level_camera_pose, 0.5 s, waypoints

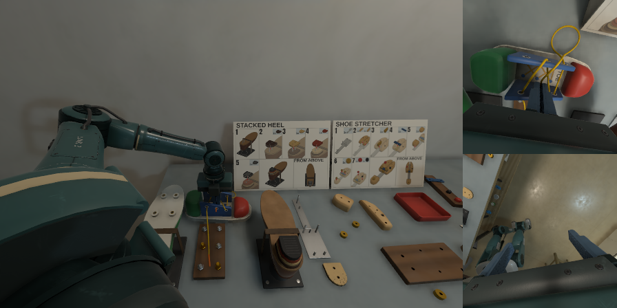R 455 187 -185, 0 100 0, 73 0 -68, 110. L -53 509 441, 1 100 0, 100 -1 -2, 3. Base. Head 43 34. Camera 587, 0 56 83, 100 0 0
R614547204500600500573500432110 L487627360501600500600499498003 B500500500 E500500

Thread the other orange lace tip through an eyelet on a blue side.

L487626360501600500600499498014
